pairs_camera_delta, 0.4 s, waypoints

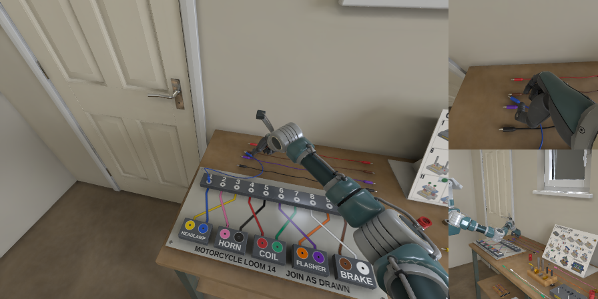R 122 3 774, -55 48 69, 54 -42 73, 11, tips 17 28 107, 17 66 108, 6 44 74, -10 40 66, -21 39 59. Base. Camera 1431, 0 -72 -69

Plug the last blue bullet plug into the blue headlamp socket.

position x=-15 y=+14 z=+34 rotation rx=-0.4 ry=+1.4 rz=+1.7 grip=+1 thumb thumb_x=+0 thumb_y=+0 thumb_z=+0 index index_x=+0 index_y=+0 index_z=+0 middle middle_x=+0 middle_y=+0 middle_z=+0 ring ring_x=+0 ring_y=+0 ring_z=+0 little little_x=+0 little_y=+0 little_z=+0 | base forward=+0 left=+0 turn_left=+0.0
